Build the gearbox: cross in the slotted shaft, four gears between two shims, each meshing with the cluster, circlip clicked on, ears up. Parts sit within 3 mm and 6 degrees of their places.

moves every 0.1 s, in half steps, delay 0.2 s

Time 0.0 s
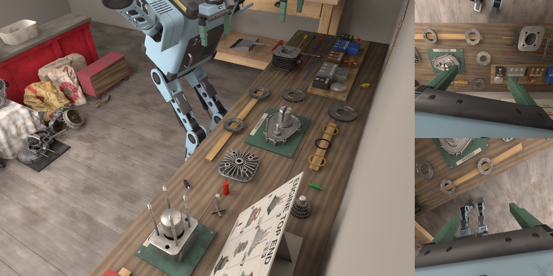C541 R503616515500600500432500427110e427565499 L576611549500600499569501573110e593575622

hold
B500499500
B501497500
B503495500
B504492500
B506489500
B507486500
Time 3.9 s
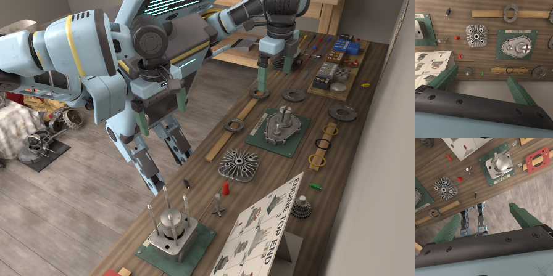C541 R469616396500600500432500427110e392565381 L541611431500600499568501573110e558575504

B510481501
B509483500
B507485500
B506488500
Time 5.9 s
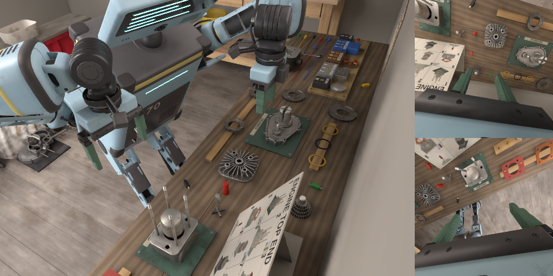C541 R445616370501600500432501427110e369577361 L532617411500600499549501587046e552575484

R478500489 L477536484500462500500
R493500496 L477536484500462500500
L477538484500462500500
L477536484500462500500
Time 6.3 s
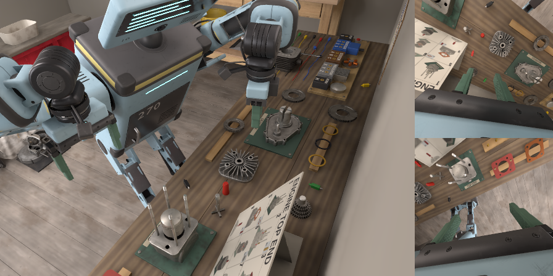C541 R434616365501600500432501427110e361587360 L527625407500600499522501598046e549575480

L477536484500462500500
L476534485500464500500
L476536485498462499500e484498479
L476536483498462499500e482498478
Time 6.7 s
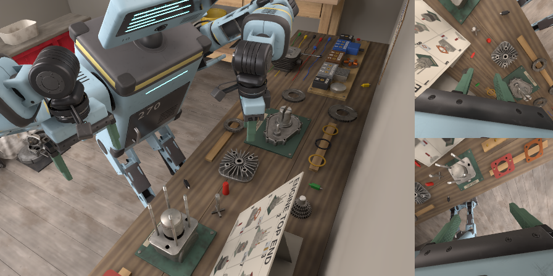C541 R434616365500600500432500427110e361587360 L522633403500600500492500600046e547576476

L476534483500462500500e482502478
L477536484500462500500e483504476
L477536484500462500500e483506476
L477534484499464502500e482504478
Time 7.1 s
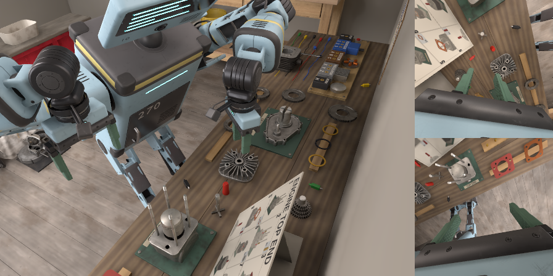C541 R434616365500600500432500427110e361587360 L516641399500600500464500593046e543577471

L476538485500462500500
L477534484500462500500
L477534484500462500500
L477534484500462500500
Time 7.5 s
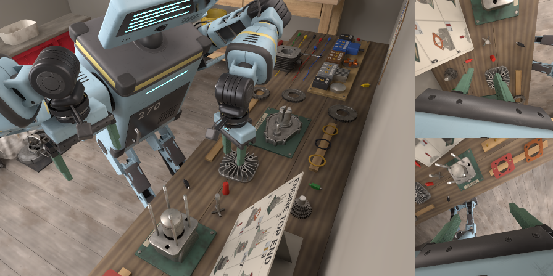C541 R434616365500600500432500427110e361587360 L511649396500600500439500579046e539578465

L479534485500462500500
L479534485500464500500
L476542485498462499500
L473550483498462499500
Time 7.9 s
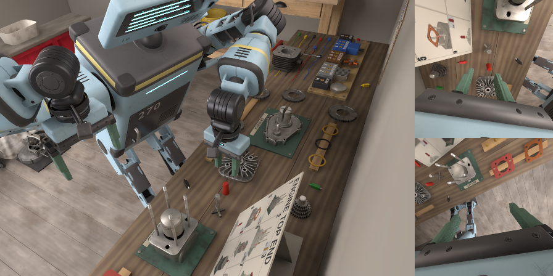C541 R434616365500600500432500427110e361587360 L506657392500600500419500558046e535580460

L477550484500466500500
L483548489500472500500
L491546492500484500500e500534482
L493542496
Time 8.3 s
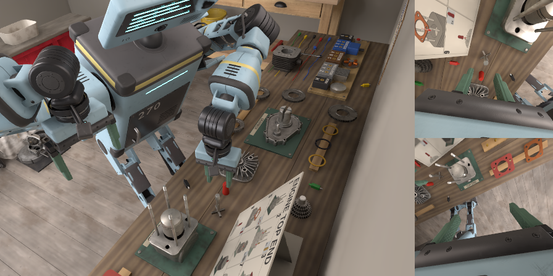C541 R434616365500600500432500427110e361587360 L501667389500600500406500533046e530584454

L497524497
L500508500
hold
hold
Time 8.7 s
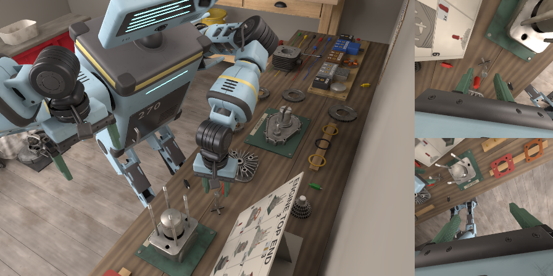C541 R434616365500600500432500427110e361587360 L500675387500600501404500526046e530589451

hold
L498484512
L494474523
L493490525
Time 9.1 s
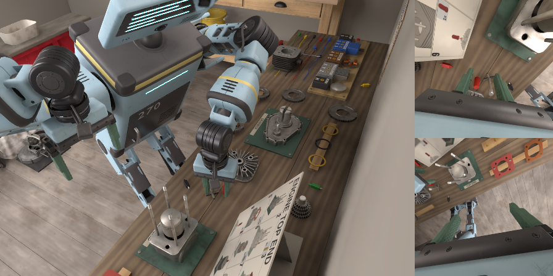C541 R434616365500600500432500427110e361587360 L500675388500600500404500527046e530589451

L495514519
L500516510500498500500
L500506503
hold
